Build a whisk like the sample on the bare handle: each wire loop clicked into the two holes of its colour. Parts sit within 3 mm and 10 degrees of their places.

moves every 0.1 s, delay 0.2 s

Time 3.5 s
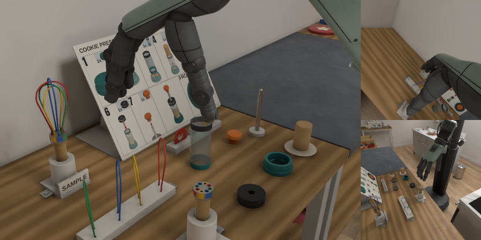C528 R492557372500600500409500542115t519487648i527625649m505626650r484626645e588553378

Ri499500500m500496500
Ri497500500m500472496r500482501
Ri494500500m501440475r500449490
Ri494500499m502438453r502426457
Rm502459449r503442438
Ri498501499m502484468r503474446
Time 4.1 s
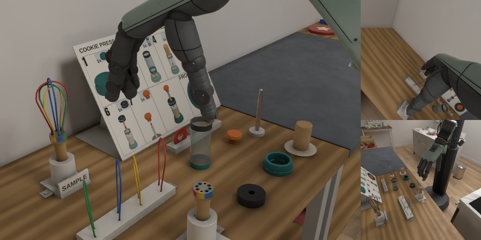C528 R492557372500600500409500542104t519487648i524625649m505595645r484605646e587553378

hold
Rm501498493
R500500501t500501500i499501500r500500498
R498502509500498500500t500504501i499497500
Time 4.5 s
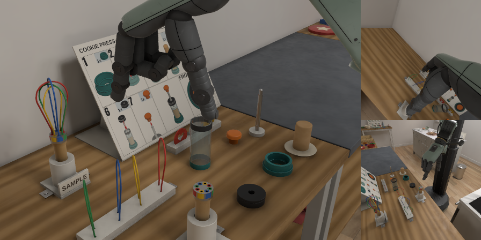C528 R492557372500600500409500542080t520487647i520620650m508553595r487548582e587553378

R494504520500496500500t500507501i500494500
R492508527500494500500t500510501i500491500
R491512530500492500500t500511500i500490499
R491515530500490500500t500511500i500490500
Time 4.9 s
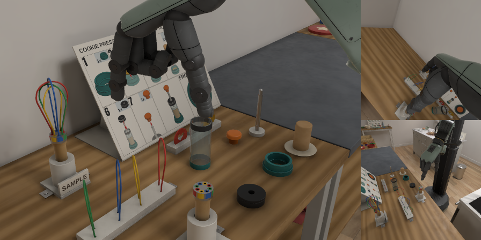C528 R491558376500600500408500539075t520491648i519616650m508553590r487548580e587553381

R492516529500489500500t500511500i500490500
R492517528500489500500t500511500i500490500
R492518527499489500500t500511500i500489500
R492519527499489500500t500511500i500489500
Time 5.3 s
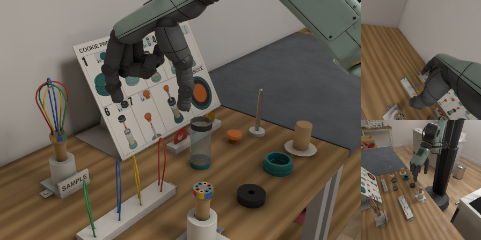C528 R487564390501600500403501525055t520504649i520604650m508553590r487548580e588554389

R492520527500489500500t500510500i500488500
R492521525500489500500t499510500i500488500
R492521524500489500500t500510500i501489500
R493520522500490500500t500510500i501490500
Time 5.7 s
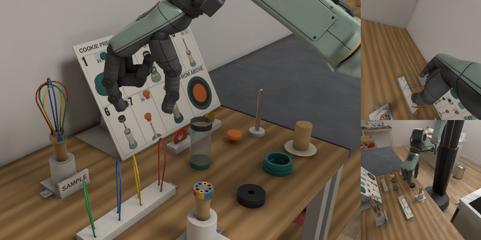C528 R483574403502600500400502506032t520519649i520588650m508553590r487548580e589555400

R494519520500491501500t500510500i500495500
R496517516500494501500t500510500i500496500
R497514512500496500500t500502499i500495499m500500499r500500499
R498511509500496500500t500499500i500499500m499500500
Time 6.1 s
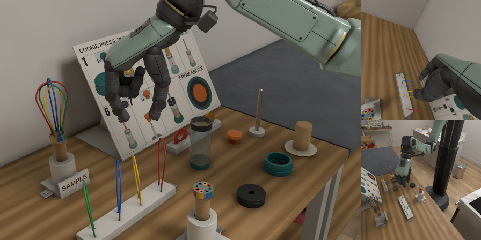C528 R480583412502600500400502491015t519531649i520578650m508553590r487548580e588553405

R498509507500497500500t500501500
R498507505t500502500i500499500
R499506503500499501500t501506499i501494499m500500498r500500499
R500506503t500502500i500501500m501500500r500500501
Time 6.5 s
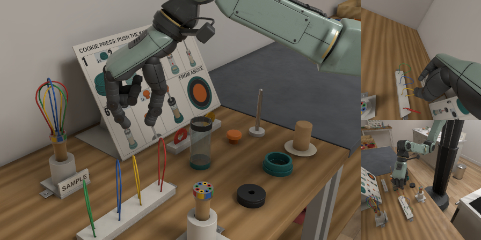C528 R479588416502600500401502486012t519533649i521576650m508553590r487548579e587553407

R500505503t500502500i500499500r500500501
R499505502i499504501m500500501
R499506502
R499506502
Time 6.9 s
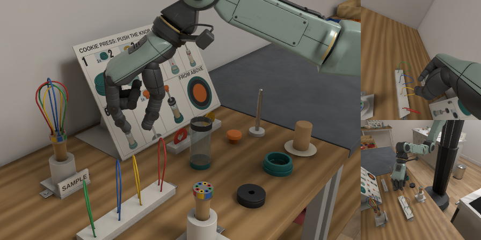C528 R478590418502600500401502485008t520536648i521574650m508553590r487548580e588553408

R500505501
R500503501
hold
hold
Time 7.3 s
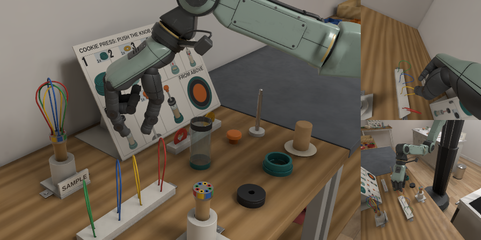C528 R478593418502600500401502485009t520536648i521576650m508553590r487548580e588553408

R499512502
R498524505
R498529505
R498527503500499500500
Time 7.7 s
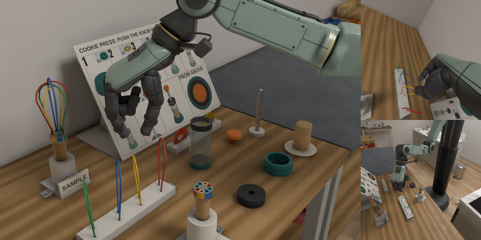C528 R478597419502600500401502485009t520536648i521576650m508553590r487548580e588553408

R499522501
R500514500
R501507500
hold
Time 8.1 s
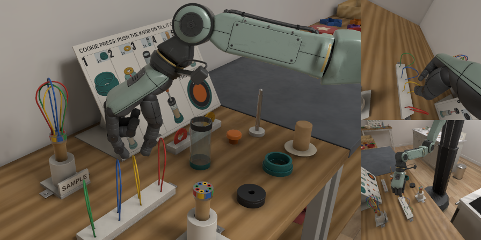C528 R477607420502600500401502484009t520536648i521576650m508553590r487548580e588553409

hold
hold
Rt500501500i501497500
R499500500t500504500i501494500
Ri501494500
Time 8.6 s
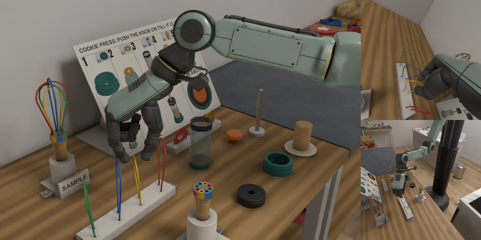C528 R477608420502600500401502484009t520536648i521576650m508553590r487548580e589553409

Rt499504500i500494500
Rt499504500i500494500
Ri501494500
R500499500t500504500i501494499
